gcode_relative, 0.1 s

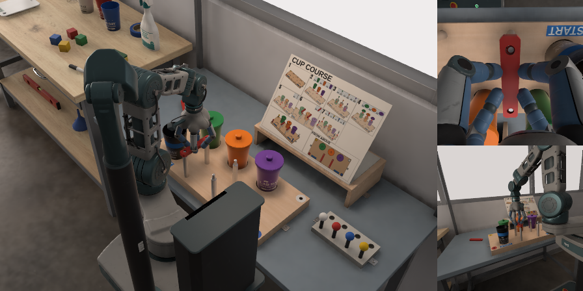R 299 -309 128, 0 0 -100, 70 -71 0, 34, tips 0 -26 156, 27 0 156, 0 27 156, -26 0 156. Base. Camera -644 438 1226, 55 -49 -68, -67 -74 0

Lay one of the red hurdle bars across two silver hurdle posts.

G91 G1 X0.0 Y-0.2 Z-2.0 A0.0 B0.0 C0.0 S19.3
